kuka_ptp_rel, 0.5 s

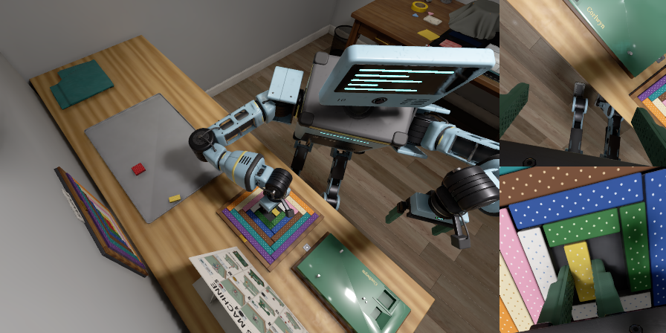R joints 107 47 -76 126 83 -98 19, 414 -188 24, -1 0 -100, 85 -53 0, 21. L joints 156 37 -92 95 -61 105 -118, 478 182 295, 0 0 -100, 0 -100 0, 110. Torso joints 321. Base. Camera 825 -191 948, -52 -12 -85, -26 96 3

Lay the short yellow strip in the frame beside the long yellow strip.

R: PTP_REL {A1 -0.31, A2 0.63, A3 1.56, A4 -2.57, A5 4.30, A6 0.64, A7 -2.83}
R: GRIP(35.7)
